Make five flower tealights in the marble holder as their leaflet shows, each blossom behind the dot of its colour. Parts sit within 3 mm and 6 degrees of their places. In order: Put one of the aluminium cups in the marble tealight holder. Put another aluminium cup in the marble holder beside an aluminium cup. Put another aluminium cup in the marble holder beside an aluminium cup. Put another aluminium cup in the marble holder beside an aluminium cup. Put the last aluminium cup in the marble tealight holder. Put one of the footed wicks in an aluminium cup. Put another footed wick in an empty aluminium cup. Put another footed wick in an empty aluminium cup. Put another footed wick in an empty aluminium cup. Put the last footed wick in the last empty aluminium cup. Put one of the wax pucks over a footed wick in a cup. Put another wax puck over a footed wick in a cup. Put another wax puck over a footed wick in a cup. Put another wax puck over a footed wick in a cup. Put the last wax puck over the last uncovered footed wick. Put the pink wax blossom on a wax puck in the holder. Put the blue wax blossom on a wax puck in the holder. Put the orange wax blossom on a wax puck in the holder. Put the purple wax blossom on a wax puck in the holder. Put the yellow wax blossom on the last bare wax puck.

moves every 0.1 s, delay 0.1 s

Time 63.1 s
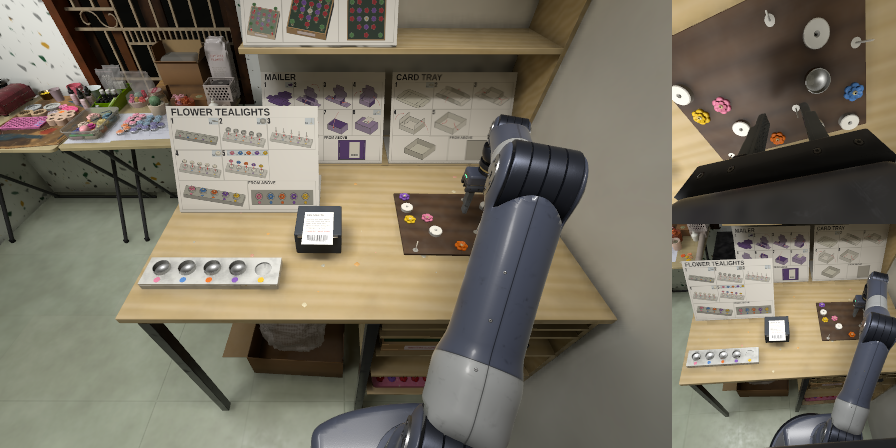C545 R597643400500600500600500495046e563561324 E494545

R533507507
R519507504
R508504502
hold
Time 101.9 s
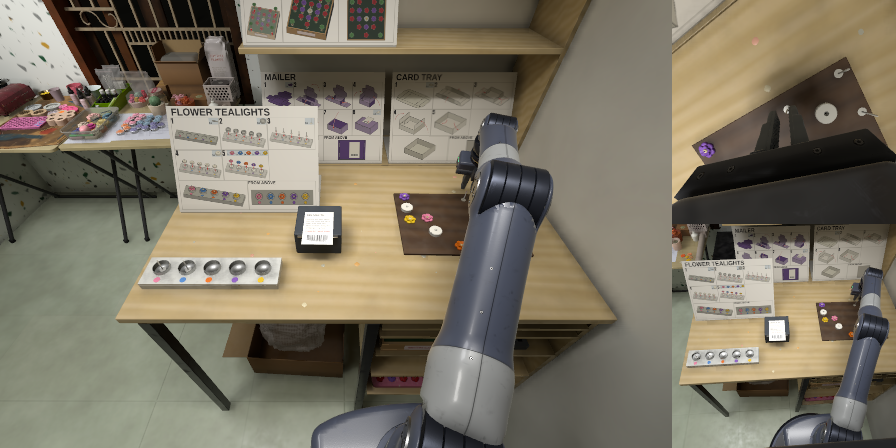C545 R599645429507595530597500475016e565575333 E494545

R500511499
R500506499
R500503499
hold
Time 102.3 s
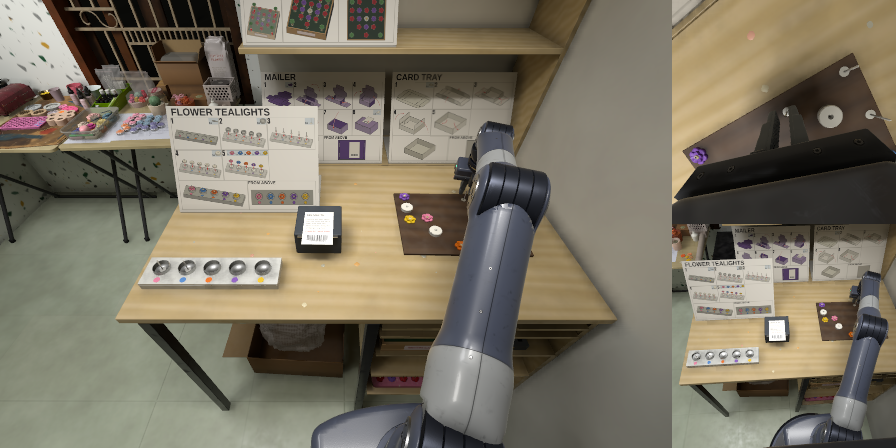C545 R599650429507595530597500475016e565576334 E494545

hold
R500499499500500500484
hold
hold
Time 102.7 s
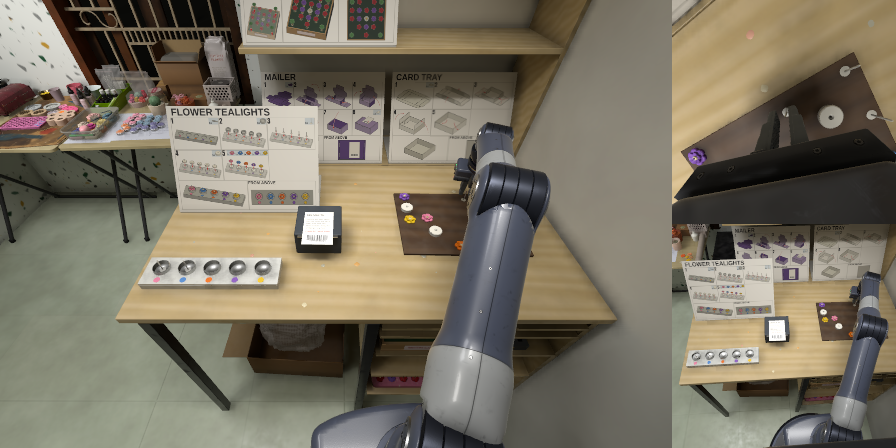C545 R599650429507595530597500475012e565576334 E494545

hold
hold
hold
R499491499
R497483498
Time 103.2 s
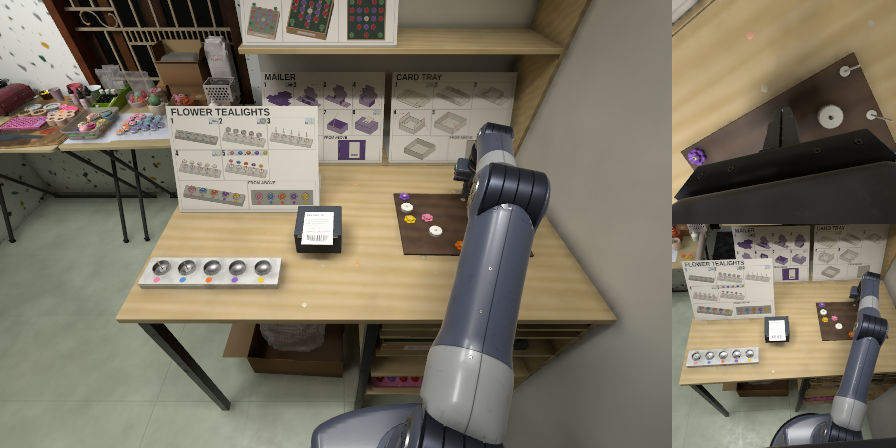C545 R599650429507595530597500475001e565576334 E494545

R489474495
R479471491
R466475486500499500500
R456485482500498500500
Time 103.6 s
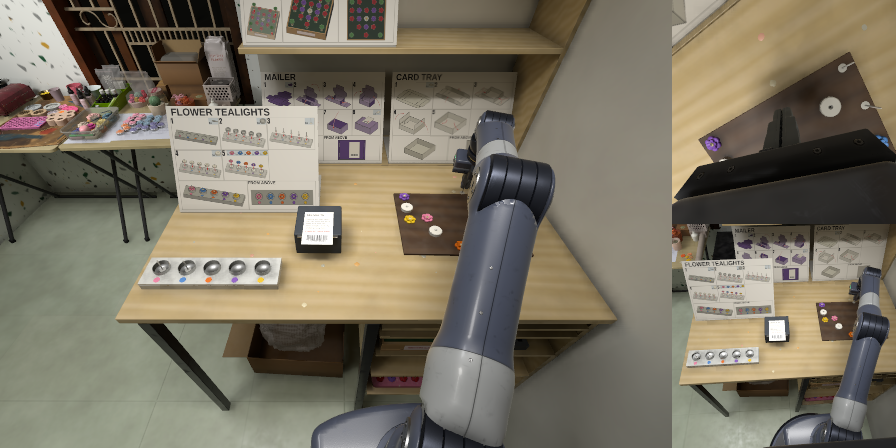C545 R594641427507595530597500475001e562569331 E494545

R450490480500498500500
R449492479500498500500
R451493479500498500500
R450493480500498500500
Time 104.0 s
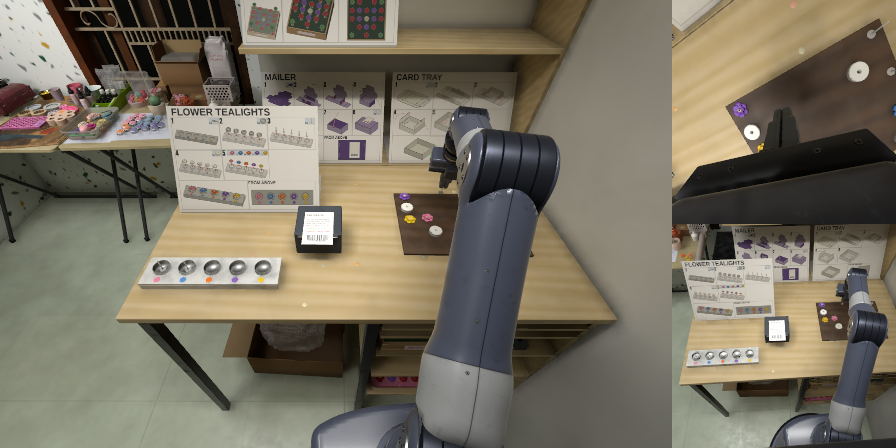C545 R573636419507595530597500478001e551555322 E494545

R449492480500498500500
R450493479500498500500
R450493479500498501500
R450493479499498501500
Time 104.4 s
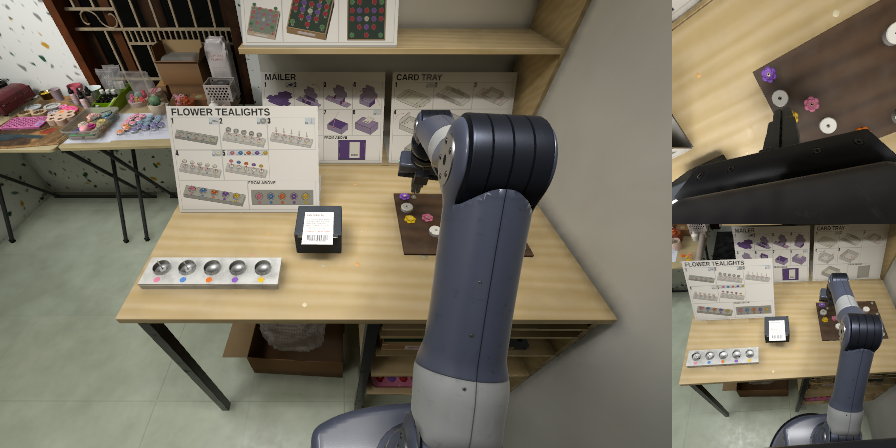C545 R551633410506595531598500481001e541546314 E494545

R451493480499498500500
R450493480500498500500
R450493480500498500500
R450493479500498501500
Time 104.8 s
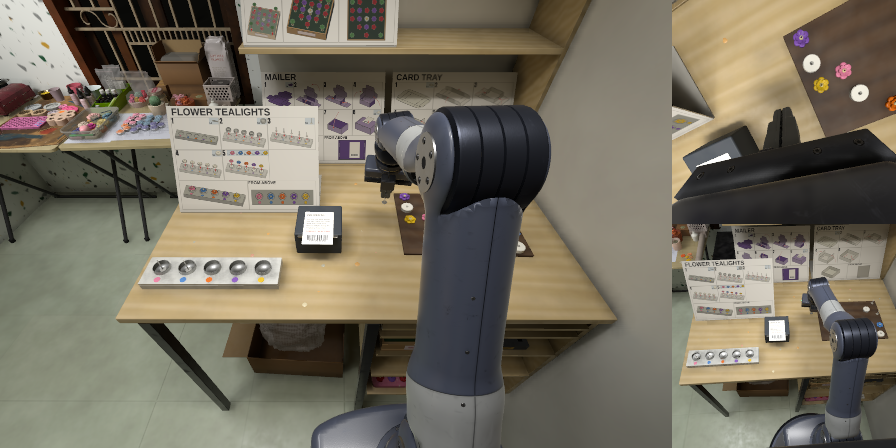C545 R530630401506595531599500483001e533541306 E494545

R451493480500498501500
R450492480500498501500
R451493480500497500500
R451493480
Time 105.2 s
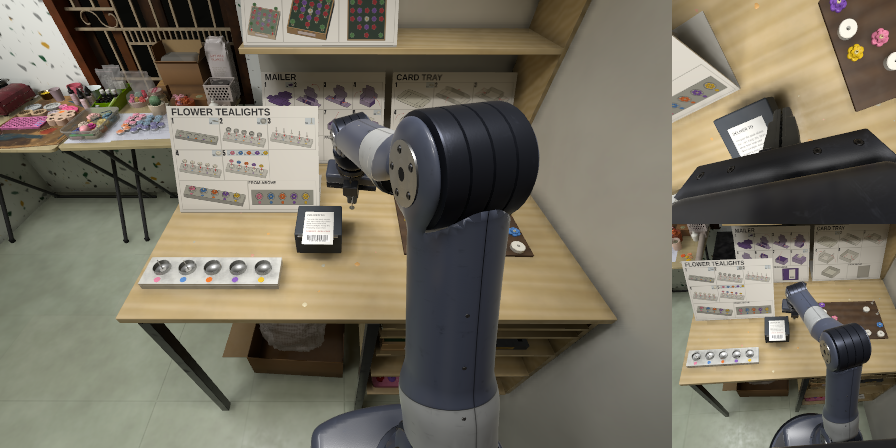C545 R507627392504595531599500486001e525538299 E494545

R451493480499498500500
R451493480499498501500
R451493480500498501500
R450493480
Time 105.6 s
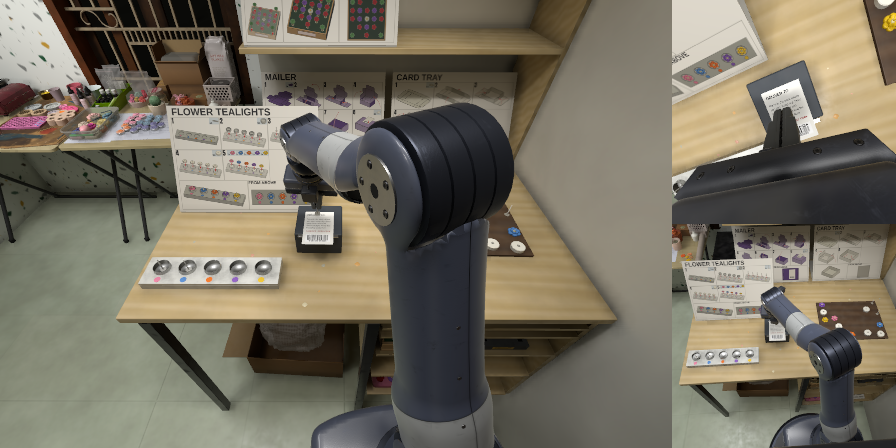C545 R486625383504595530599500489001e518537295 E494545

R451493480500498500500
R451493480500497501500
R451494479
R452494480500498500500
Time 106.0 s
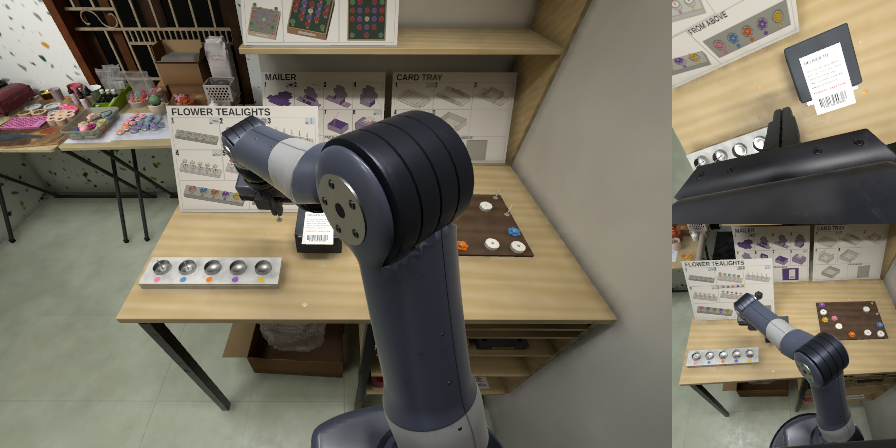C545 R463622375502595531600500493001e511538293 E494545

R451493480500498500500
R452493480500498501500
R455496482500498501500
R459502484
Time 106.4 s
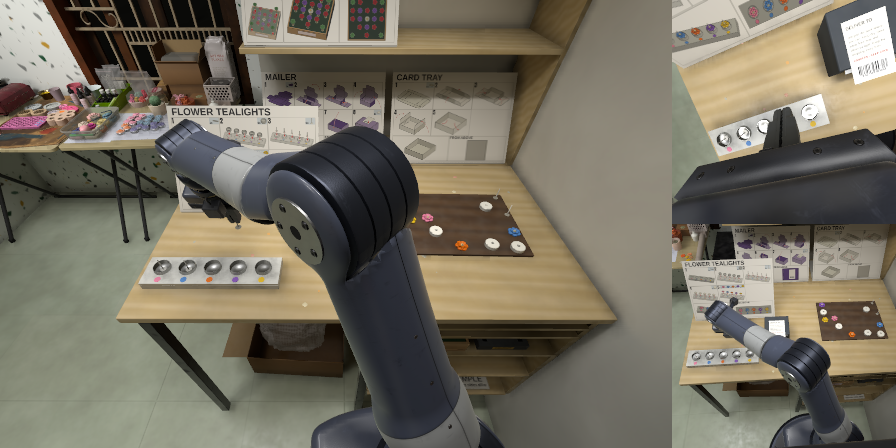C545 R442619366502595531600500495001e501541292 E494545

R467517486500498500500
R477531490
R486541494500498501500
R493543496500498501500
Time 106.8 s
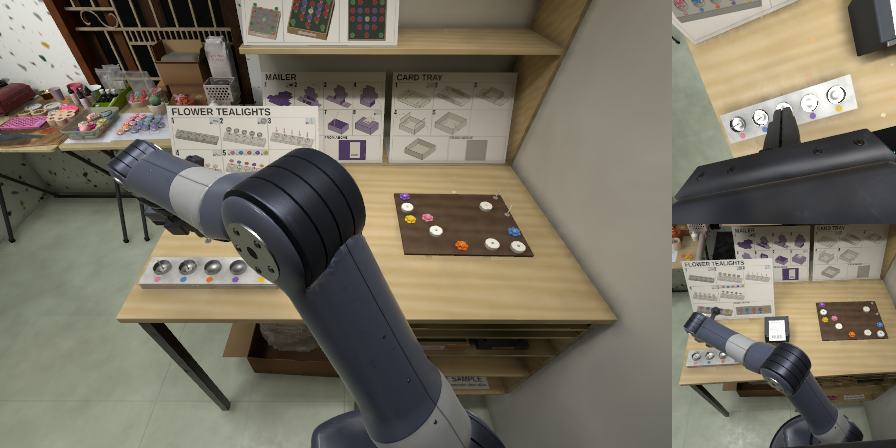C545 R427626360501595531600499497001e492547293 E494545

R498533498
R500521499
R501509499
R501502500
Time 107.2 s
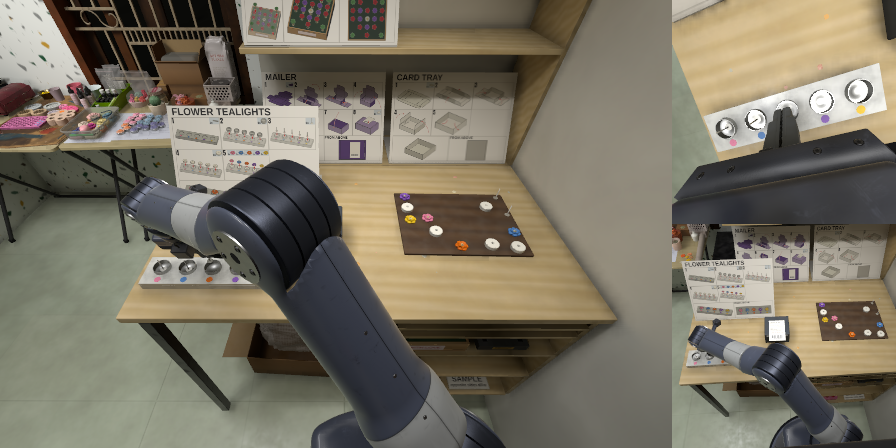C545 R425641359500595531600500499001e487551295 E494545

hold
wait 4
R502499500
hold
hold
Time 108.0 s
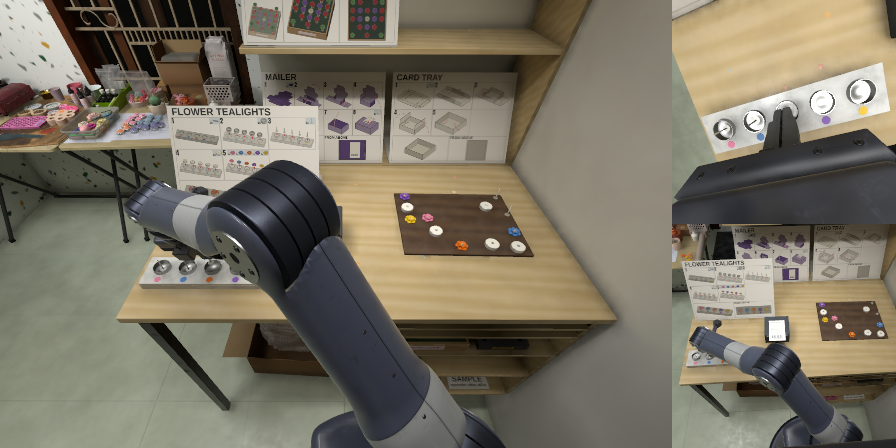C545 R425642359500595531600500499001e487551296 E494545

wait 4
R501503498
R501507498
R501509498
R501510498
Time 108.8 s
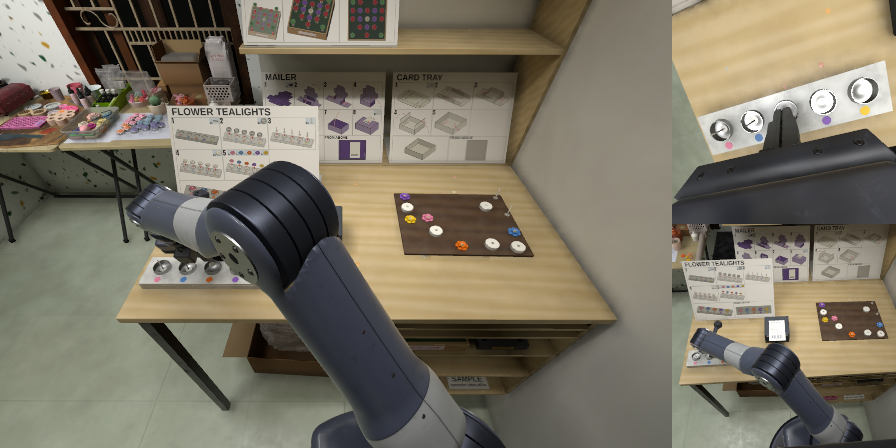C545 R425644359500595531600500499001e487551296 E494545

R501509499
R500507500
R501504500
R501501499500500500515
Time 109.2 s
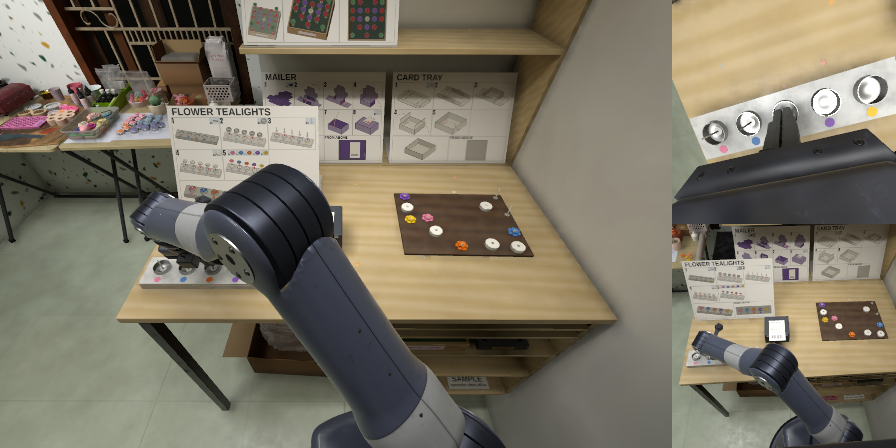C545 R425648358500595531600500499001e486552296 E494545

hold
hold
hold
hold
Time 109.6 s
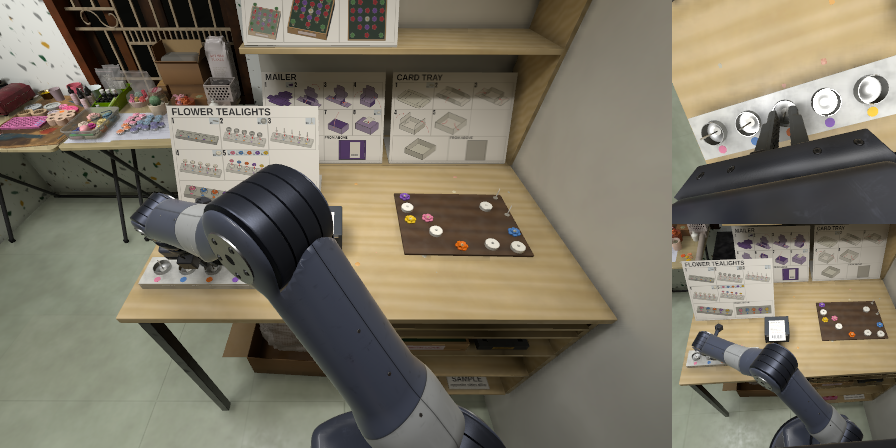C545 R425648358500595531600500499016e486553296 E494545

hold
R501492500
R502483500
R505470500
R509461502
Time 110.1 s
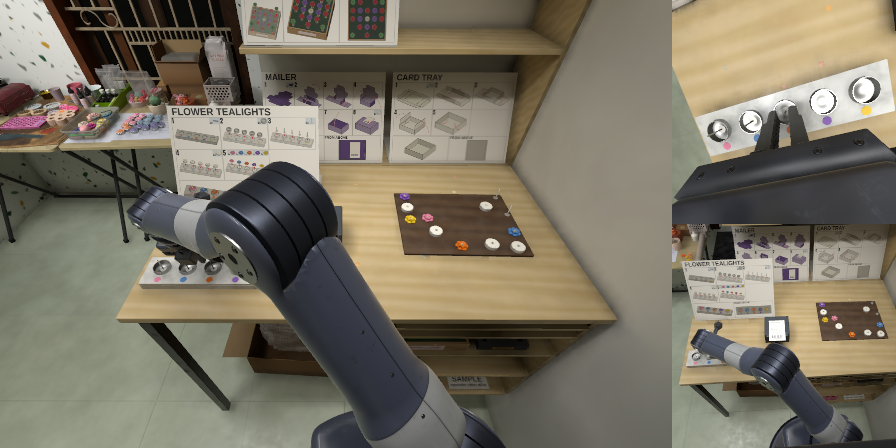C545 R425643358500595531600500499016e487551296 E494545

R519461505
R530471507
R540486509
R548497512
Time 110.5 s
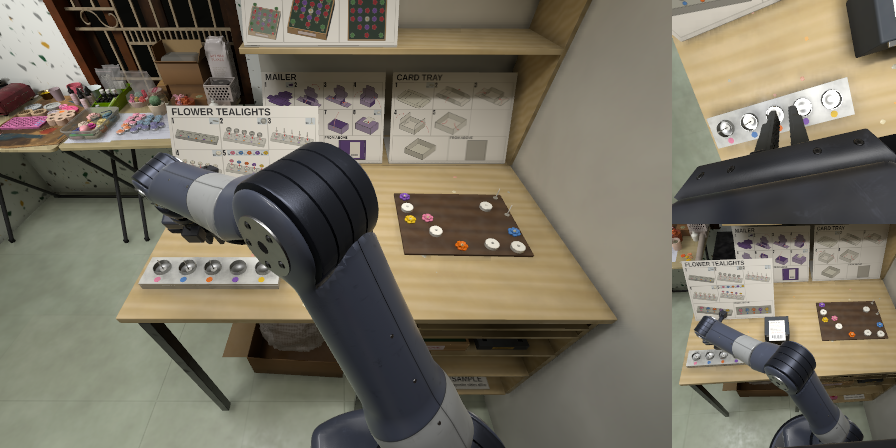C545 R435629361500595531600500499016e495545293 E494545

R552501513
R552502513
R552502513
R552502513
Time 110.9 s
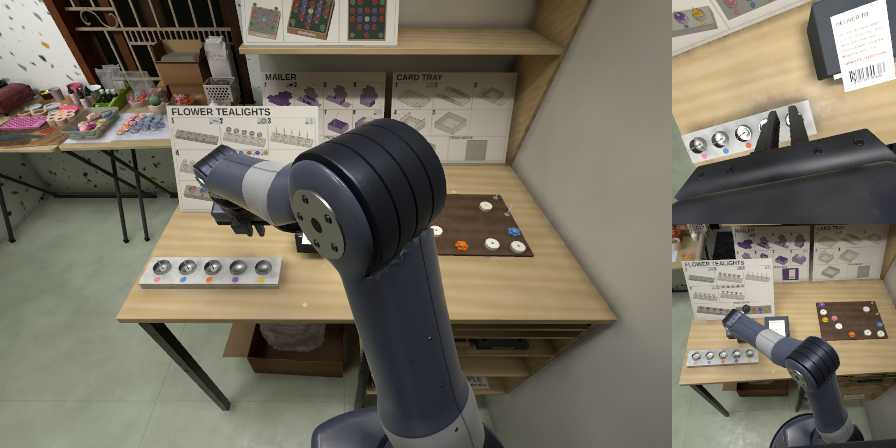C545 R457630367500595531600500499016e507539292 E494545

R552502512
R553502513
R553502513
R553502513
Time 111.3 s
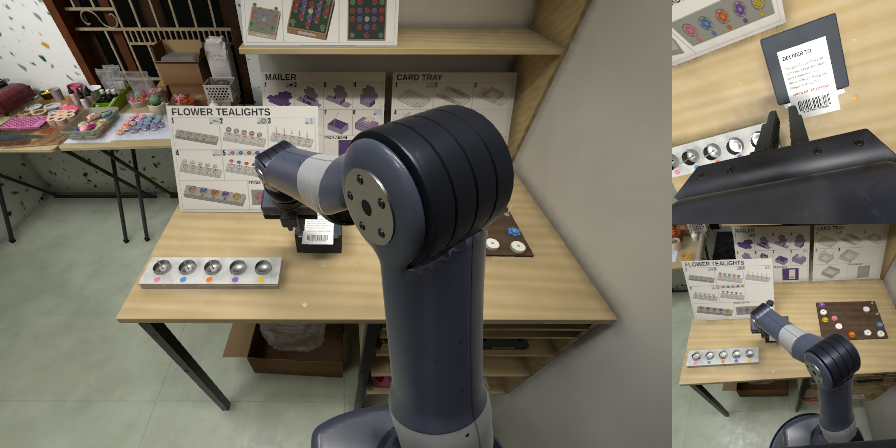C545 R479631373500595531600501499016e517536291 E494545

R553502513
R552502513
R552502513
R553502512
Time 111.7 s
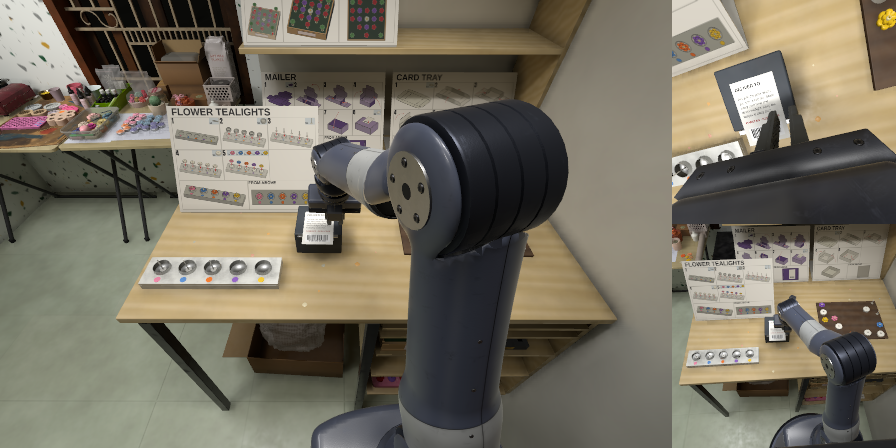C545 R502632379500595531600501499016e525534291 E494545

R552502512
R551502513
R551503513
R552503513
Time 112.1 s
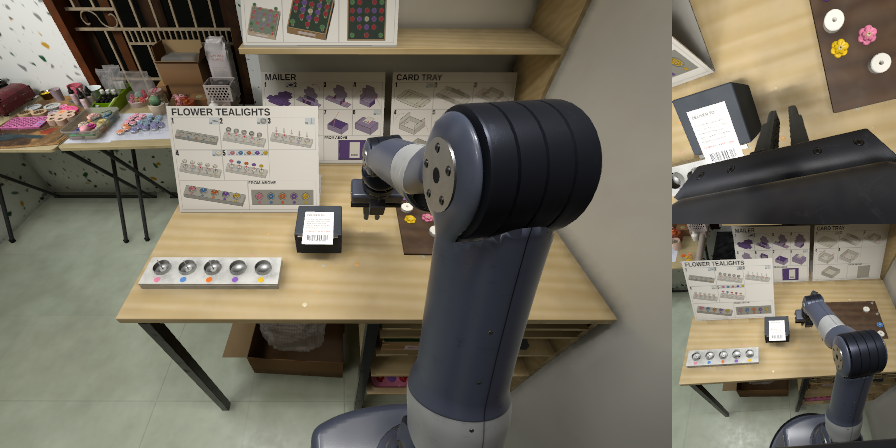C545 R525633385500595531600501499016e532535294 E494545

R552502513
R552502512
R552502512499500499500
R551502513
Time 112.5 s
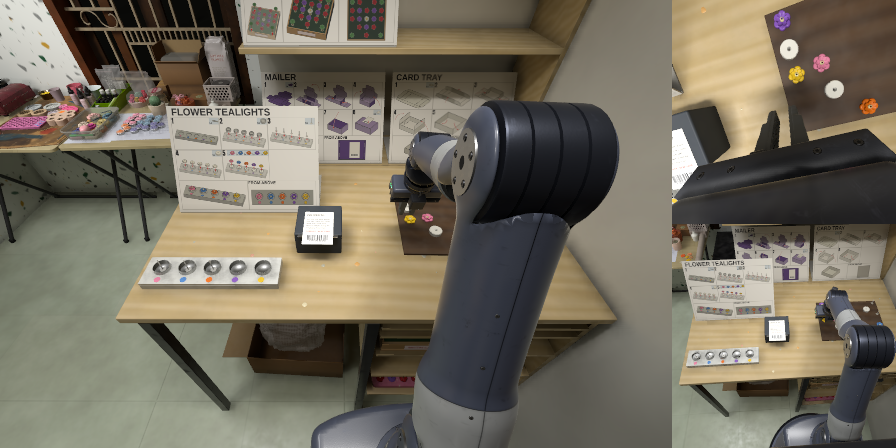C545 R547635391500595531600501499016e539537299 E494545

R552503513
R551502512
R551502512
R552502513501501500500
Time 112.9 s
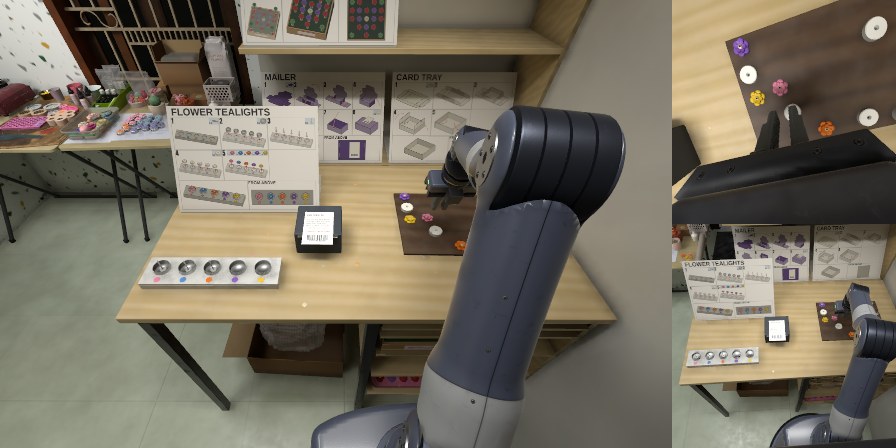C545 R570636397500595530600500500016e548541306 E494545

R552503513
R551502513
R551502513
R552502512
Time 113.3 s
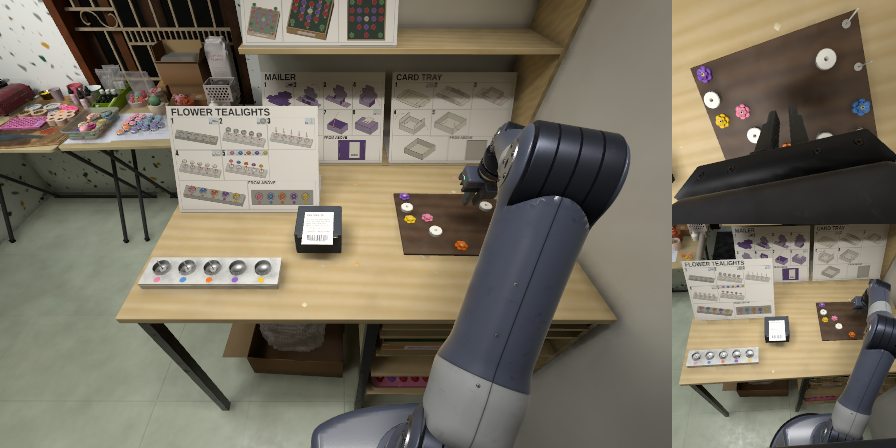C545 R593637403500595531600501499016e559549313 E494545

R552503512
R550503513
R548505512
R543507510
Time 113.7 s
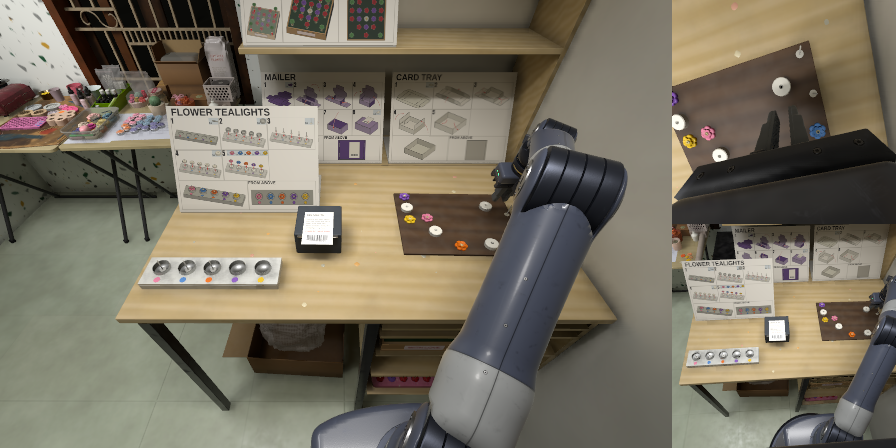C545 R615639409500595531600501499016e571561320 E494545

R529509507
R515510504
R504505501
R501501499
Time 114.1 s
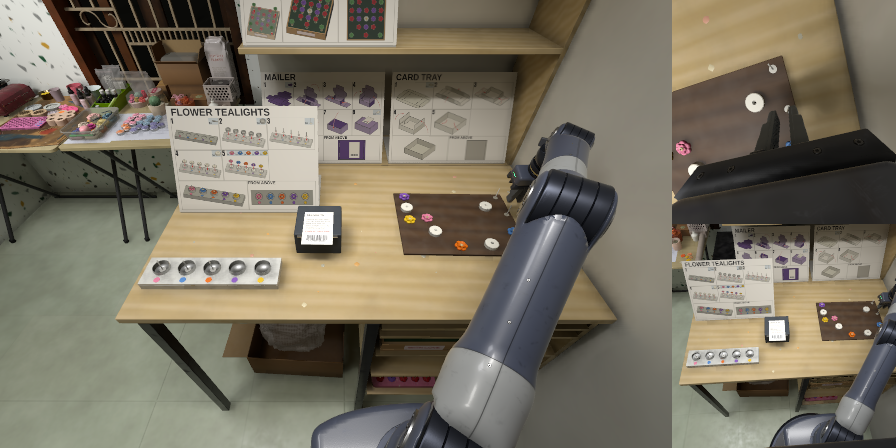C545 R626643412500595531600501499016e580573324 E494545

hold
hold
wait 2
R498499499
hold
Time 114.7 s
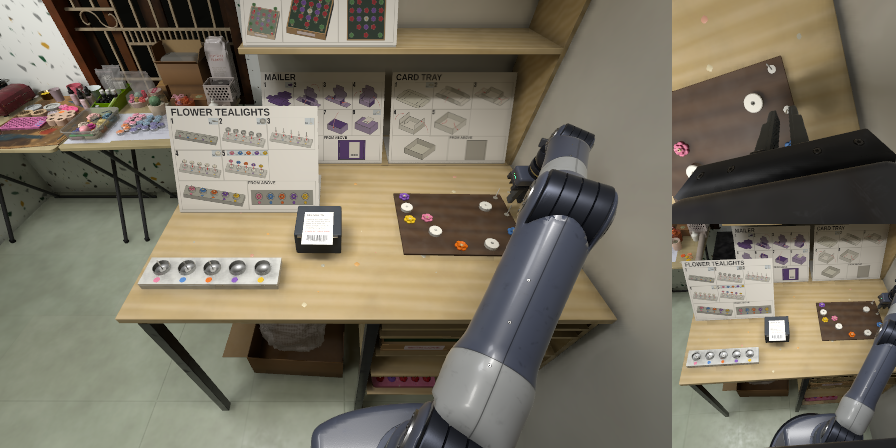C545 R626643412500595531600500499016e580573324 E494545

R498499499
hold
hold
hold
R500504499
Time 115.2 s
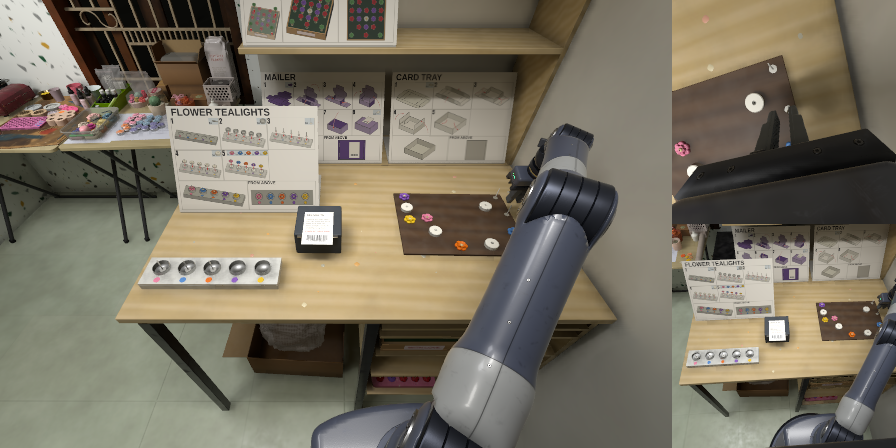C545 R625643412500595531600500499016e579573324 E494545

R501509500
R501512500
R500512499
R499510499
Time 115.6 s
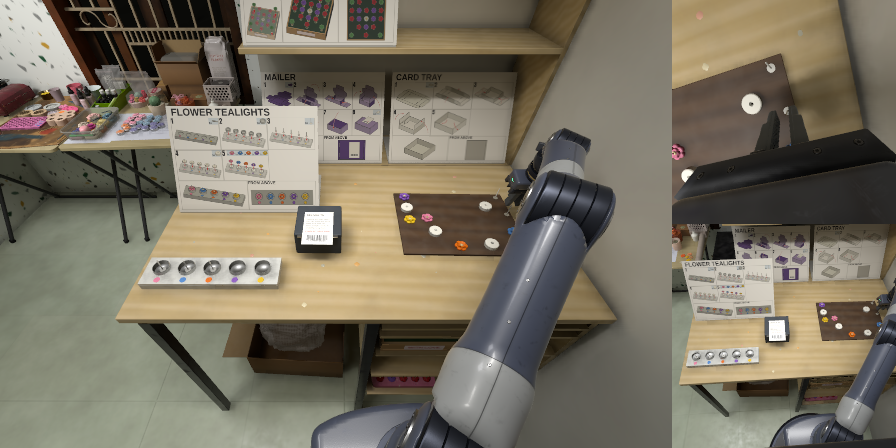C545 R626647412500595531600500499016e580574325 E494545

R500506499
R500503499
hold
hold
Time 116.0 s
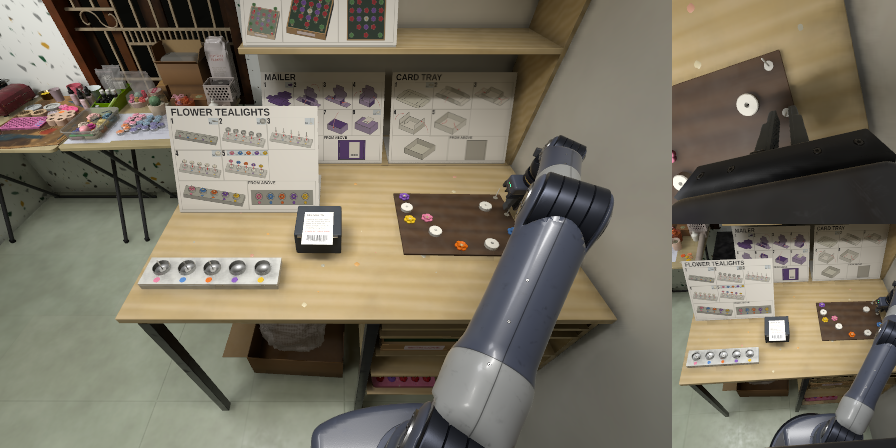C545 R626650412500595531600500499016e580575325 E494545

R499499499500500500484
hold
hold
hold
